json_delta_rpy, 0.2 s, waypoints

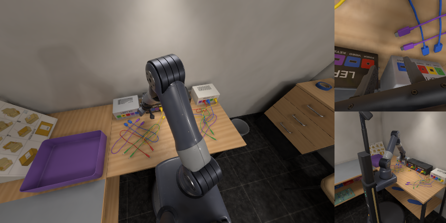R 546 209 91, 33 24 -91, -60 80 -1, 54. Base. Head -12 53. Camera 14 139 770, 59 -12 -80, -20 -98 0

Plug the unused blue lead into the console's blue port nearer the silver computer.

{"arm": {"position": {"x": -1.6, "y": 54.0, "z": 0.0}, "rotation": {"roll": 0.7, "pitch": -1.1, "yaw": 3.0}}, "base": {"forward": 0.1, "left": 0.0, "turn_left": 0.0}}
